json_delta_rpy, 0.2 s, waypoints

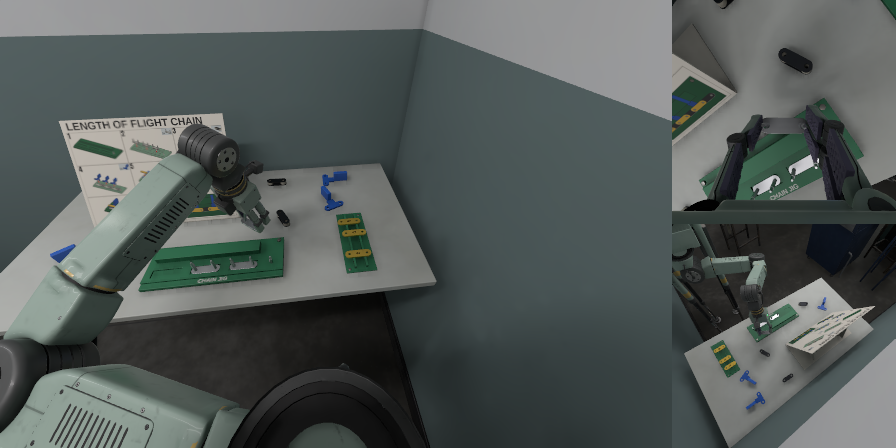R 708 170 99, 34 0 -94, -53 -83 -19, 54. Base. Camera 237 -7 529, 70 -6 -71, -8 -100 0

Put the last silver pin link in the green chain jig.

{"arm": {"position": {"x": -24.4, "y": 53.7, "z": 0.6}, "rotation": {"roll": -2.5, "pitch": -1.2, "yaw": 8.7}, "grip": 0.37}, "base": {"forward": 0.0, "left": 0.1, "turn_left": 0.0}}
